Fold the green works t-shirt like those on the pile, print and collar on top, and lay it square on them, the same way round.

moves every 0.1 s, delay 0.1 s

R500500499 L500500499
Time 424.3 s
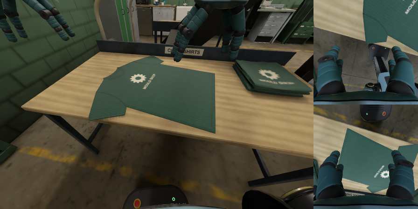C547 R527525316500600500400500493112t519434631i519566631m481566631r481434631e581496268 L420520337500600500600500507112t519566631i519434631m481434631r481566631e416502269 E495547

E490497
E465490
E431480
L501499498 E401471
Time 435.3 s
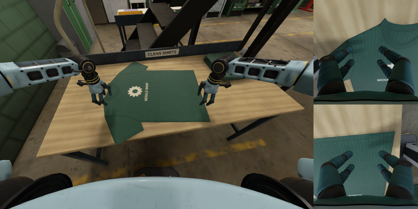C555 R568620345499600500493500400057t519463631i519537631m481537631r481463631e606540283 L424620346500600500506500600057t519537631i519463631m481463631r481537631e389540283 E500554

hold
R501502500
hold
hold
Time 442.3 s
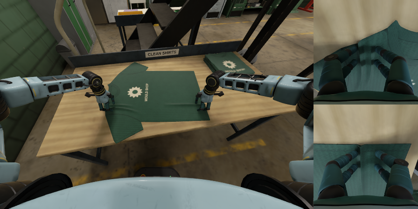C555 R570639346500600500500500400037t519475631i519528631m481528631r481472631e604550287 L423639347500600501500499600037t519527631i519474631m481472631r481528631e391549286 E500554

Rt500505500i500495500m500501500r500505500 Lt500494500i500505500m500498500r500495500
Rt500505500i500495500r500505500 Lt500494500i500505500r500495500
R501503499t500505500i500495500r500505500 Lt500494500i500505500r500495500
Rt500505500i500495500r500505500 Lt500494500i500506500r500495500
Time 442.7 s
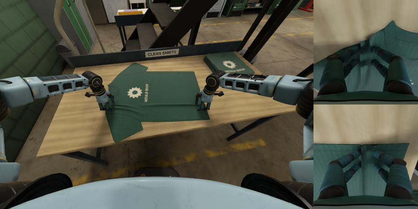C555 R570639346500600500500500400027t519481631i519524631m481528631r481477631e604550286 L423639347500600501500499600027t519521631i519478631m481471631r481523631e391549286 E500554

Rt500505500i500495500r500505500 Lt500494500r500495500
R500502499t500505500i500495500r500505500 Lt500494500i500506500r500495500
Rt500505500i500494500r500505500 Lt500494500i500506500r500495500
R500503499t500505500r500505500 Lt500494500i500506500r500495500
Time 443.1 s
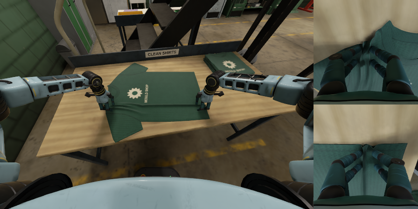C555 R570639346500600500500500400020t519485631i519521631m481528631r481482631e604550287 L423639347500600501500499600017t519515631i519482632m481471631r481518631e391549286 E500554

Rt500506500i500494500r500505500 Lt500494500i500507500r500495500
Rt500506499i500493499r500505500 L499503498t500494499i500507499r500495499
Rt500506499r500505500 Lt500494499i500507499r500495500
R500502499t500506500i500493499r500505500 Lt500494499i500505499r500495500
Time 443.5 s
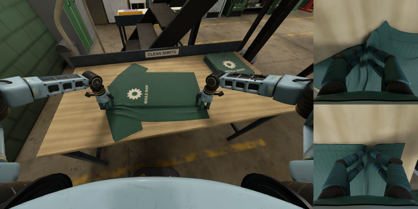C555 R570639346501600500500500400011t519491631i519518632m481528631r481487631e604550287 L423639347500600501500499600007t519509631i519486632m481471631r481512631e391549286 E500554

Rt500505500r500505500 Lt500499500i500502499r500495500
Rt500505500i500494500r500505500 Lr500495500
R501503499t500506499i500494499r500505500 L499503499r500495500
Ri500498499r500505500 Lr500495500
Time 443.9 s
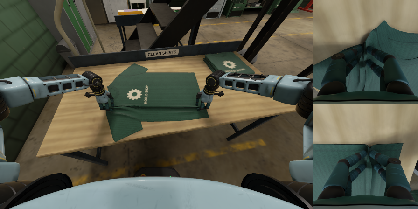C555 R570639346501600500500500400005t519495632i519516632m481528631r481492631e604550286 L423639347500600500500500600006t519508631i519486632m481471631r481508631e391549286 E500554

Rt500502499r500505500 Lr500494500
R501502499r500505500 Li500502499r500494499
R500502499t500507497i500489496m500491498r500508496 Lt500490495i500516493m500515496r500486492
Rt500516491i500474488m500475492r500521486 Lt500480489i500530483m500531489r500474481
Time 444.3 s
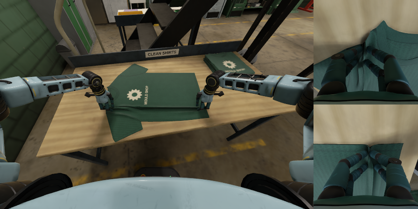C555 R570639346501600500500500400003t518497631i519516631m481528631r481498631e604550286 L423639347501600500500500600006t519508631i519486632m481471631r481503631e391549286 E500554

R500503499t500524484i500462477m500463483r500530475 Lt500474483i500540473m500540481r500468472
Rt500526482i500459473m500466482r500528475 Lt500475484m500534483r500471475
hold
hold
L500503499
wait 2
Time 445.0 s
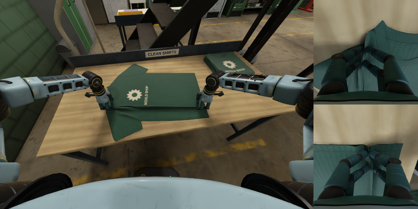C555 R570639346501600500500500400000t518498631i519515631m481520629r481503628e604550287 L423639347500600500500500600003t519506630i519487631m481480629r481498628e391549286 E500554

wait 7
R501503500
hold
hold
hold
hold
hold
hold
R500502499
hold
hold
R501503500
hold
hold
hold
hold
R501498500 L499499500
R501494501500500501500 L499495501
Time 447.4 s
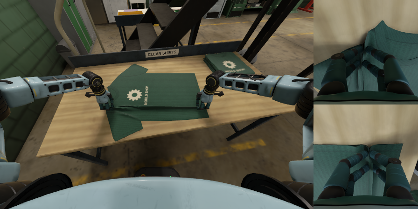C555 R570639346501600500500500400000t518498631i519515631m481520629r481503628e604550287 L423639347500600500500500600003t519506630i519487631m481480629r481498628e392549287 E500554

R501489502 L499489501
R501484502 L499484502
R501481503501500501500 L499481503501500500500
R501480506502500501500 L499481505502500501500
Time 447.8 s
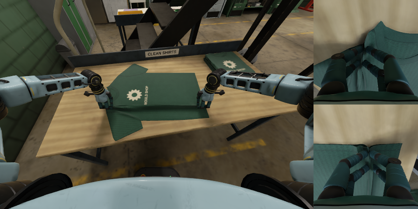C555 R571637346500600500500500400000t518498631i519515631m481520629r481503628e604549285 L423637347500600500500500600003t519506630i519487631m481480629r481498628e391548285 E500554

R501480509503500501500 L499481508503500501500
R501481511504500500500 L499480511504500500500
R500480512505500500500 L500480512504500500500
R500479513505500500500 L500479513504500500500
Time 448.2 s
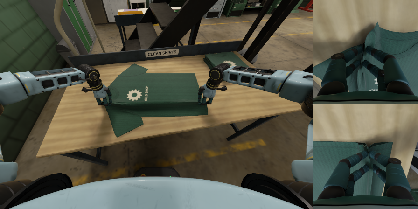C555 R571630349499600502500502400000t518498631i519515631m481520629r481503628e605547285 L423631350500600503500497600003t519506630i519487631m481480629r481498628e390546285 E500554

R500479513505500500500 L500479513505500500500
R500479513505500500500e496491503 L500479513505500500500
R500480513505500500500 L500479512505500500500
R500479513505500500500 L500479512505500500500
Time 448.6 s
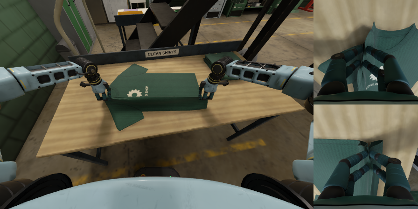C555 R571624354499600508500508400000t518498631i519515631m481520629r481503628e605545285 L423624354500600508500492600003t519506630i519487631m481480629r481498628e391544285 E500554

R500480511504500500500 L499480512504500500500
R500481511504500500500 L499481511504500500500
R500483510504500500500 L500482511504500500500
R500484509504500500500 L500484510504500500500
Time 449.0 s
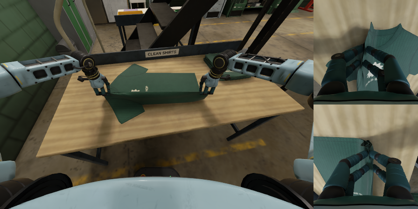C555 R571617359499599513500513401000t518498631i519515631m481520629r481503628e604542285 L423617359500599512499488599003t519506630i519487631m481480629r481498628e391542285 E500554

R500485508 L500486508504501500500
R500487507503500500500 L500488506
L500492504
L500495502501500500500
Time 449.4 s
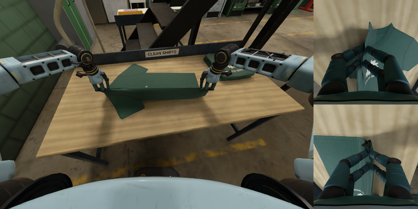C555 R571613362499599516500516401000t518498631i519515631m481520629r481503628e604541285 L423613362500599516500484599003t519506630i519487631m481480629r481498628e391541285 E500554

hold
hold
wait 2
R500499499
hold
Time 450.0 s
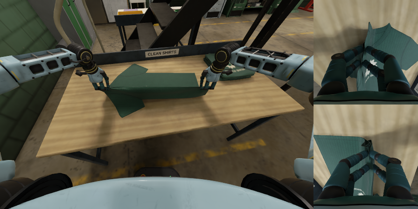C555 R571611363499599517500517401000t518498631i519515631m481520629r481503628e604541285 L423611363500599517500483599003t519506630i519487631m481480629r481498628e391541285 E500554

R500498500 L500498500
R500494503502500500500 L500494503502500501500
R500489507 L500489506503500501500
R500484510504501500500 L500484509504500500500
R500482512504501500500 L500481512504500500500
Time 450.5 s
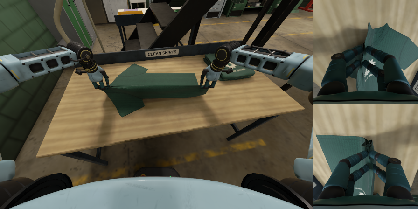C555 R571609364499598519500519402000t518498631i519515631m481520629r481503628e603541285 L423609364500598519500481598002t519506630i519487631m481480629r481498629e392540285 E500554

R500479514505500500500 L499479514504500500500e507493505
R501478515505500500500 L499478515505500500500e508491506
R501476516505500500500 L499477516505500500500
R500475517506500500500 L500475517506500500500
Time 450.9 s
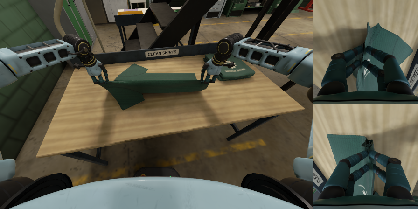C555 R571603369500597523500523403000t518498631i519515631m481520629r481503628e602539286 L423603370500597523500477597002t519506630i519487631m481480629r481498629e393538286 E500554

R500474518506500500500 L500474518506500501500i500538474
R500474518506500500500e489491506 L500473518506501501500
R500473518506500500500 L499473518506501501500
R500473518506500500500 L499473518506500500500
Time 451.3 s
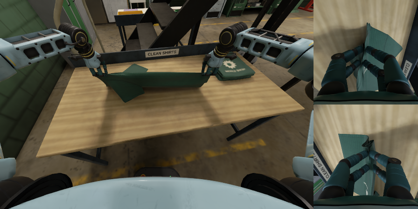C555 R571595375499596529500529404000t518498631i519515631m481520629r481502628e599537288 L423596375500596529500471596002t519506630i519488631m481480629r481499629e396536287 E500554

R500473518506500499500 L499473518506500500500
R500474518506500499500 L500474518506500500500
R500475517506501500500 L500475517506500500500
R500477516506500500500 L500476516506500500500
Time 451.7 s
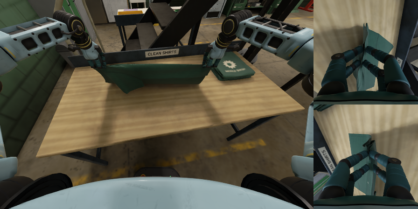C555 R571586382500594535500535406000t518498631i519515631m481519629r481502628e596534290 L423586383500594535500465594002t519506630i519488631m481480629r481499629e399534289 E500554

R501478514505500500500 L500478514506500500500
R501480513505500500500 L500480513505500501500
R501482511504500500500 L500482511504500501500
R500486509504500500500 L500486508504500501500
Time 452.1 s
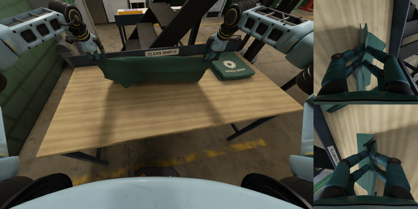C555 R571579387500592539500539408000t518498631i519514631m481519629r481502628e592533291 L423580387500592540500460592002t519506630i519488631m481481629r481499629e402532291 E500554

L500491504
L500495501
hold
hold
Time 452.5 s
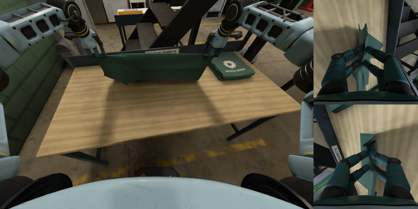C555 R571576390500591542500542409000t518498631i519514631m481519629r481502628e591532292 L423576390499590543500457590002t519506630i519488631m481481629r481499629e404531292 E500554

hold
hold
hold
hold
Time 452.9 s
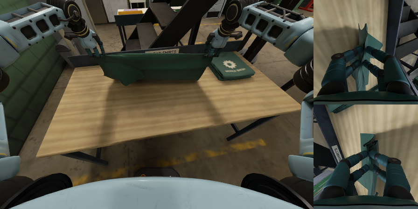C555 R571576390500591542500542409000t518498631i519514631m481519629r481502628e591532292 L423576390499590543500457590002t519506630i519488631m481481629r481499629e404531292 E500554

hold
hold
hold
hold
hold
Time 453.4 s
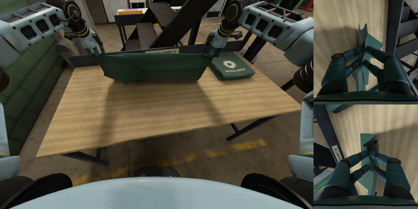C555 R571576390500591542500542409000t518498631i519514631m481519629r481502628e591532292 L423576390499590543500457590002t519506630i519488631m481481629r481499629e404531292 E500554

hold
hold
hold
R500503497 L500504498
R500508497 L500509497
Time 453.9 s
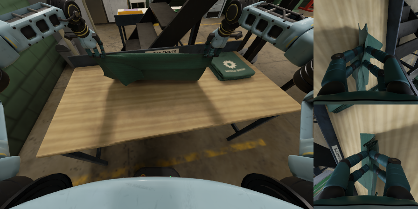C555 R571576390500591542500542409000t518498631i519514631m481519629r481502628e591532292 L423576390499590543500457590002t519506630i519488631m481481629r481499629e404531292 E500554

R500513496501500500500 L500513496501501499500
R500516495 L500515496
R501517494e505502498 L500517495
R501518492501500500500e507503497 L500518493
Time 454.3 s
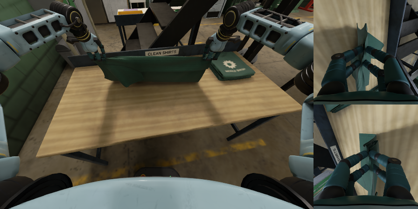C555 R571580389500590543500543410000t518498631i519514631m481519629r481502628e592534291 L423580389500590543500457590002t519506630i519488630m481481629r481499629e402533291 E500554

R501516487502500500500 L500517487501500500500
R501513481 L500514481502500500500
R500511477502500500500 L500511476
R500510474502500500500 L500510474502500500500
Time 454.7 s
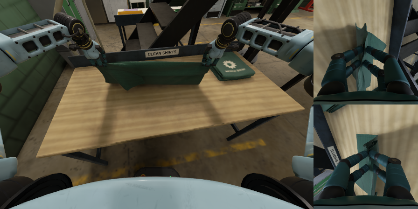C555 R571586385500590544500544410000t518498631i519514631m481519629r481502628e597534289 L423586385500590544500456590002t519506630i519488630m481481629r481499629e398535289 E500554

R500511473 L500510473
R500512473501500500500 L501511474502501500500
R500513474501500500500 L501513474
R501514475502500500500 L500515475502500500500
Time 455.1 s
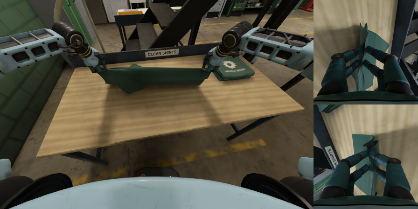C555 R571590377501589546500546411000t518498631i519514631m481519629r481502628e604535283 L423590378500589546500454589002t519506630i519488630m481481629r481499629e391535283 E500554

R501516476 L500516476
R501518477502500500500e512503487 L500518477501500500500e489504487
R500519478 L500519478501500500500e489504486
R500519479501500501500 L500519479502501500500e490504487
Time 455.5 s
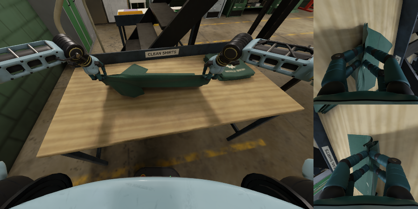C555 R571595371501588548500548412000t518498631i519514631m481519629r481502628e609537278 L423595371500588548500452588002t519506630i519488630m481481629r481499629e386537278 E500554

R500518480501500501500m500468483 L500518480e491507489
R500517481502500500500 L500518480e492507490
R501517481 L500517481501500499500
R501516482 L500516482
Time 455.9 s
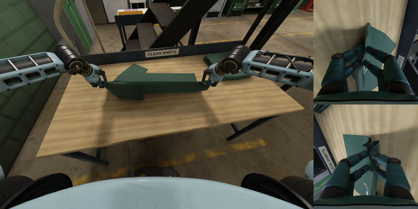C555 R571602364501587550499550413000t518498631i519514631m481519629r481502628e613538274 L423602364500587549501451587002t519506630i519488630m481481629r481499629e382539273 E500554

R501515484501500500500 L500515484502500500500
R500513485 L500513485
R500512486501500500500 L501512487
R500510488 L500510488501500500500
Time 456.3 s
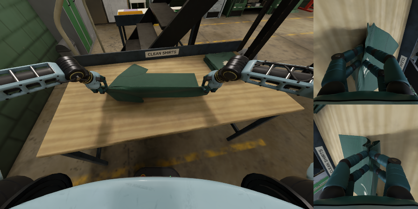C555 R571607359501586551499551414000t518498631i519514631m481519629r481502628e615540271 L423607359500586551500449586002t519506630i519488630m481481629r481499629e380541270 E500554

R501506492
R500503495 L500503495
hold
hold
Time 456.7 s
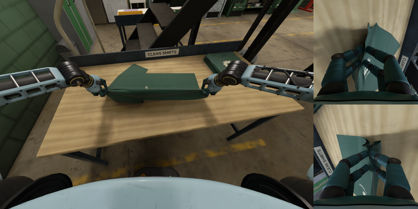C555 R571609356501586551499551414000t518498631i519514631m481519629r481502628e616542270 L423609357501586551500449586002t519506630i519488630m481481629r481499629e379543268 E500554

hold
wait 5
R501503498501499500500 L500503497
R501508496 L500507496
R501512494501499501500 L500512494501500500500
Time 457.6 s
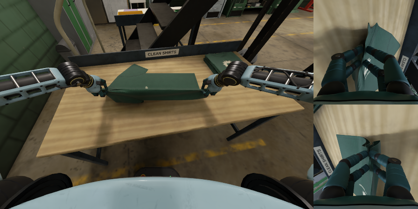C555 R571610356501586551500551414000t518498631i519514631m481519629r481502628e616542270 L423610357501586551500449586002t519506630i519488630m481481629r481499629e379543268 E500554

R500515493501500501500 L500514493
R501517493502500501500 L500517492502500500500e498510498
R500518492 L500519491e498511498
R501518488 L500518489
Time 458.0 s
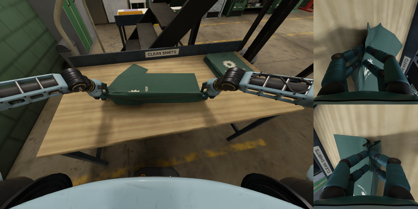C555 R571614355500585552500552415000t518498631i519514631m481519629r481502628e617544269 L423614355500585552500448585002t519506630i519488630m481481629r481499629e378545268 E500554

R500517485502500500500 L500517485502500500500
R500516481e506513491 L500515481
R501515479e507513488 L500514479
R501514478 L500514478
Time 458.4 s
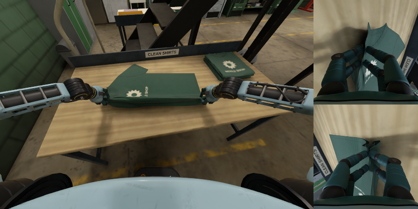C555 R571621351500584554500554416000t518498631i519514631m481519629r481502628e618547267 L423621351500584554500446584002t519506630i519488630m481481629r481499629e377548265 E500554

R501515478501500500500 L501515477501500500500
R500515478 L500515478
R500515478502499500500 L500515478502500500500
R500514478 L500515478
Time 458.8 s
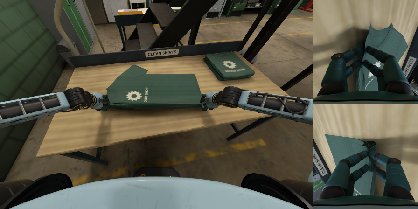C555 R571626343500584555500555416000t518498631i519514631m481519629r481502628e620550263 L423626343500584554500446584002t519506630i519488630m481481629r481499629e375550261 E500554

R500514479502500500500 L501514479
R500514479 L501514480502500500500
R500513481501500500500 L501513481
R501512482501500500500 L500512482
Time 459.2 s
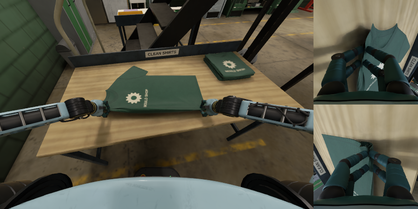C555 R571631336500583556500556417000t518498631i519514631m481519629r481502628e622552259 L423631337500583556500444583002t519506630i519488630m481481629r481499629e374552257 E500554

R500511483502500500500 L500511483501501500500
R500510485 L500510485
R500508488 L500508487501500501500
R500505491 L500505491
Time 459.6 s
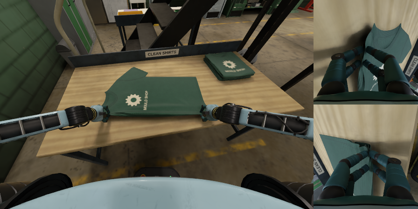C555 R571634331500582557500557418000t518498631i519514631m481519629r481502628e623554256 L423635332501582557500443582002t519506630i519488630m481481629r481499629e373554254 E500554

L500502495501500500500
hold
R500500499 L500500499
hold
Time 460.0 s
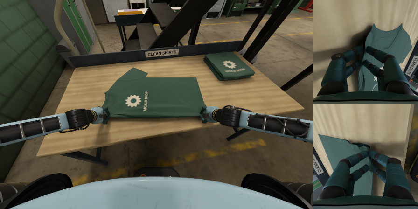C555 R571635330500582558500558418000t518498631i519514631m481519629r481502628e623554255 L423636330500582557500443582002t519506630i519488630m481481629r481499629e373554253 E500554

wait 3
Rt500522485i500464477m500471485r500525479 Lt500478487i500534478m500528486r500473478
Rt500504494i500481490m500484494r500506493 Lt500494495i500517491m500515494r500492492
R501500499t500483500i500503499m500501501r500481502 Lt500513500i500495499m500499501r500517501
Rt500477501i500512501m500507503r500472503 Lt500519501i500486501m500492502r500526502
Rt500476501i500516501m500511503r500471503 Lt500520501i500482502m500489503r500527502
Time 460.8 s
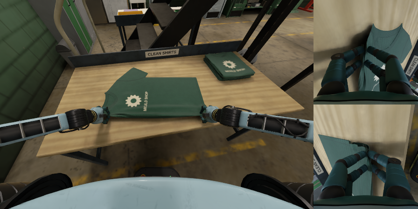C555 R571636330500582558500558418006t518490630i519513629m481517629r481495628e623554256 L423636330500582557500443582009t519513630i519488629m481483629r481507629e373554253 E500554

Rt500486500i500513501m500508502r500482501 Lt500512501i500486502m500491502r500518501
Rt500496500i500505500r500493500 Lt500503500i500494500m500497501r500507500
Rr500499500 Li500499500r500501500
Rr500501500 Li500501500r500499500
Rt500501500
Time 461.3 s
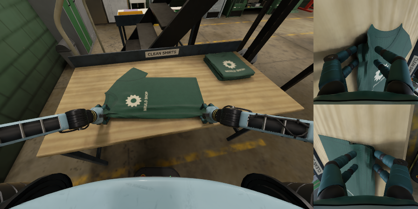C555 R571636330500582558500558418037t518473631i519527631m481526631r481473631e623554255 L423636330500582558500442582037t519527631i519473631m481474631r481527631e373554253 E500554

L500499499500500501500r500499500
hold
R500499498
R500498498 L499498498
R500497497 L499497498
R500496497 L500496497
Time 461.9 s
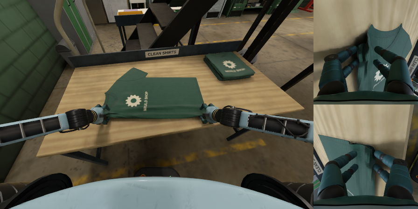C555 R571636330500582558500558418037t518473631i519527631m481526631r481473631e623554255 L423635330500582557501443582037t519527631i519474631m481474631r481527631e373554253 E500554

hold
R500497498 L500497498
L500498498
hold
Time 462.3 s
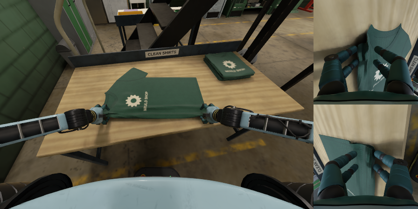C555 R571635329500582558500558418037t518473631i519527631m481526631r481473631e623554254 L423635330500582557501443582037t519527631i519474631m481474631r481527631e372554252 E500554

hold
hold
R500496497498500500500 L500496497498500500500
R501492494496500500500 L500492495496500500500
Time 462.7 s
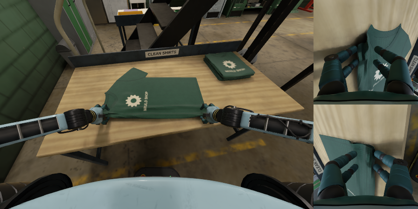C555 R571634329500582558500558418037t518473631i519527631m481526631r481473631e623554254 L423634329500582557501443582037t519527631i519474631m481474631r481527631e372554252 E500554

R501487492494500500500 L500487492494500499500
R500484491492500500500 L499485491492500499500
R500482492490500500500 L499482492490500499500
R500481495488500500500 L499481496488500500500
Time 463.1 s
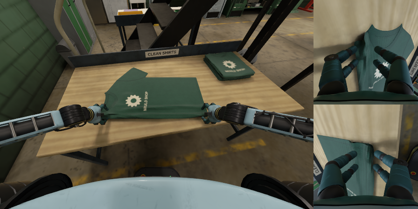C555 R571630327500586552500552414037t518473631i519527631m481526631r481473631e624553252 L422630327500586551500449586037t519527631i519474631m481474631r481527631e372554250 E500554

R501479501486500500500 L499479501486500500500
R500478505485500500500 L500478506485500500500
R500478508484500500500 L500477508485500500500
R499478509485500500500 L501478508485500500500
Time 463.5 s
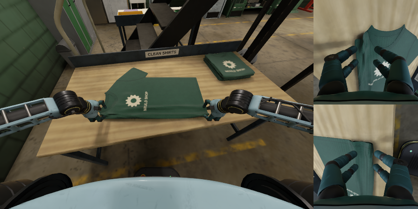C555 R572624327500593538500538407037t518473631i519527631m481526631r481473631e624551254 L422624327500593537500463593037t519527631i519474631m481474631r481527631e372552251 E500554

R499478509485500500500 L501479508485500500500
R499480507486500500500 L501480508486500500500
R500482506488500500500 L500482507488500500500
R500485505490500500500 L500485505490500500500
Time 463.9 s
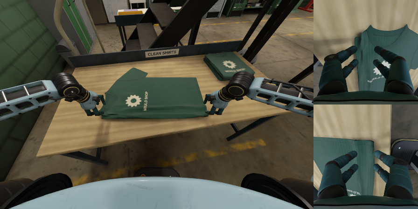C555 R571617329500598521500521402037t518473631i519527631m481526631r481473631e621547261 L422617330500598521500479598037t519527631i519474631m481474631r481527631e374549259 E500554

R500490503 L500490503
R500494501
L500498499499500500500
hold
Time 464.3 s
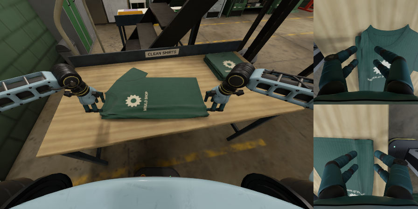C555 R571614330500599514500514401037t518473631i519527631m481526631r481473631e620545264 L422614331500599514500486599037t519527631i519474631m481474631r481527631e376547263 E500554

hold
hold
B503500500
B512500500
B524500500
